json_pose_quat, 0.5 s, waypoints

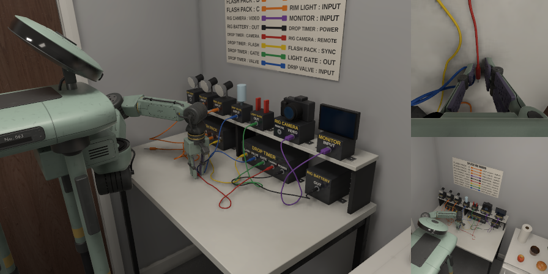R 557 23 22, 1 8 -100, -99 13 0, 22. Base. Camera -32 -965 630, 50 78 -37, 83 -56 -6
{"arm": {"position": [0.557, 0.023, 0.022], "rotation": [0.030, -0.661, 0.749, 0.027], "gripper": 0.022}, "base": [0.000, 0.000, 0.000]}

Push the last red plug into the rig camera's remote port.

{"arm": {"position": [0.558, 0.025, 0.020]}}
